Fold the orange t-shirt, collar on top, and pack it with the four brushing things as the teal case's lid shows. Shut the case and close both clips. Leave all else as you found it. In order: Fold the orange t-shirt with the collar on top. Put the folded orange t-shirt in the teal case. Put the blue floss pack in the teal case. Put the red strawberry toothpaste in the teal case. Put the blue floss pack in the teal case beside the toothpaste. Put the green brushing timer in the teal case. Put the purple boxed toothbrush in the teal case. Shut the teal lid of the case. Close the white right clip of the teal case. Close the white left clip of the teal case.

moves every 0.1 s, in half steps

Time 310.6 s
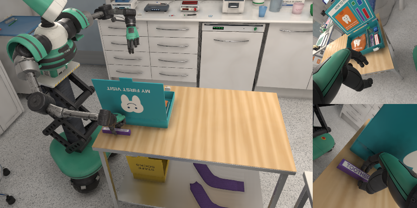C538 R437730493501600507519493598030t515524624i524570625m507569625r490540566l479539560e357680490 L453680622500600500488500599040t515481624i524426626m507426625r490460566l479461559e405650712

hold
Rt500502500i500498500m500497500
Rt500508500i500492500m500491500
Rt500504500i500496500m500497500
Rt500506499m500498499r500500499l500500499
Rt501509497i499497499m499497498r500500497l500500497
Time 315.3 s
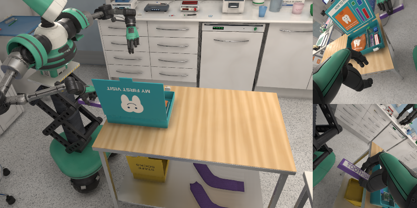C538 R399712534502600506535493593018t515531624i524564625m506563625r490543556l478542550e315666478 L453680622500600500488500599040t515481624i524426626m507426625r490460566l479461559e405650712

R522494554500524500500
R530492543500530500500
R537492538502532500500
R543492535502534500500
R550492530500534498500
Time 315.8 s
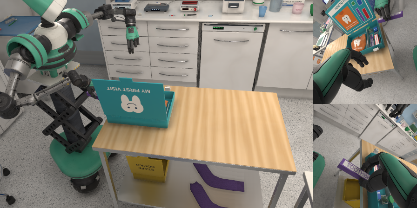C538 R406710544503600506554493584018t515531624i524564625m506563625r490543556l478542550e322675480 L453680622500600500488500599040t515481624i524426626m507426625r490460566l479461559e405650712

R553492526500534498500
R553494522500534500500
R552496516500534500500
R550496514500534500500
R545496509500534498500
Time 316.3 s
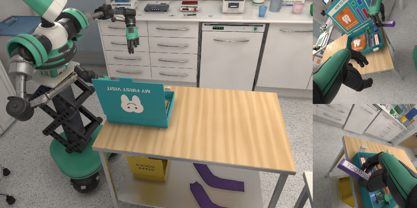C538 R421709550505600505578493562018t515531624i524564625m506563625r490543556l478542550e334684485 L453680622500600500488500599040t515481624i524426626m507426625r490460566l479461559e405650712

R542498506500534498500
R538500504500534500500
R536500503500534500500
R536500503498534500500
R536500501498534500500
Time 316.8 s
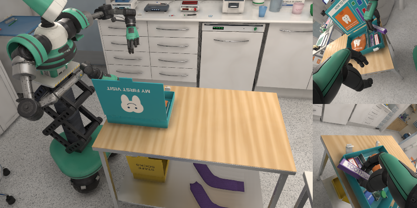C538 R431709551506600503593493536018t515531624i524564625m506563625r490543556l478542550e342689491 L453680622500600500488500599040t515481624i524426626m507426625r490460566l479461559e405650712

R536500501500534500500
R534502501500532500500
R536504501500532500500
R536502500498534500500
R536504500498534500500
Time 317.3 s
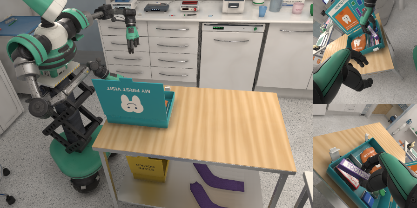C538 R440710551506600501599494508018t515531624i524564625m506563625r490543556l478542550e351693497 L453680622500600500488500599040t515481624i524426626m507426625r490460566l479461559e405650712

R535506497500534500500
R535522497500530500500
R531540497500526500500
R527548498498518500500
R520542499498514498500
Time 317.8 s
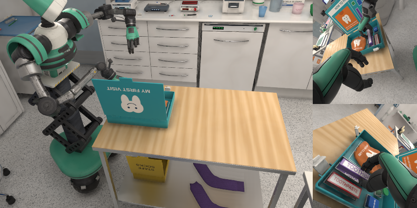C538 R448716550506600499598494484018t515531624i524564625m506563625r490543556l478542550e357697505 L453680622500600500488500599040t515481624i524426626m507426625r490460566l479461559e405650712

R510526500
hold
R500500500500500500500
hold
hold
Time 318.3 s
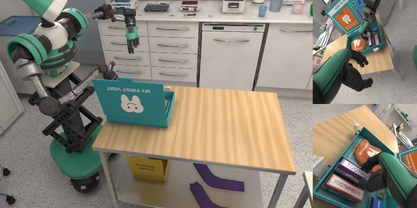C538 R450720550507600498598493481018t515531624i524564625m506563625r490543556l478542550e357698506 L453680622500600500488500599040t515481624i524426626m507426625r490460566l479461559e405650712

R502504498500500498500
R505508497499502496500
R505514497499502494500
R503514496499502494500
R502516498
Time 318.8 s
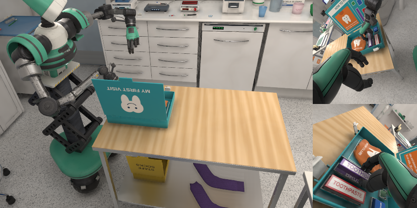C538 R451722549510599498597490480018t515531624i524564625m506563625r490543556l478542550e355698506 L453680622500600500488500599040t515481624i524426626m507426625r490460566l479461559e405650712

R500514500501500496500
R500516500500500498500
R500514500i499494498
R500510500
hold
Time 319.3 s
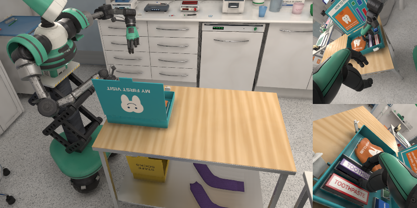C538 R451726549512599498597488479017t515531624i523563625m506563625r490543556l478542550e354699506 L453680622500600500488500599040t515481624i524426626m507426625r490460566l479461559e405650712

hold
hold
R500502500
R500504500
R500506500
R500506500
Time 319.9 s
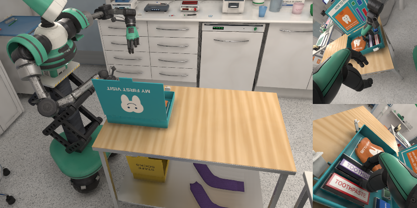C538 R451726549512599498597488479017t515531624i523563625m506563624r490543556l478542550e353700506 L453680622500600500488500599040t515481624i524426626m507426625r490460566l479461559e405650712

R500508500
R500508500
hold
hold
R500500498
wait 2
Rt501506498i499497499m500498499
Rt500501500i500500501m499500500
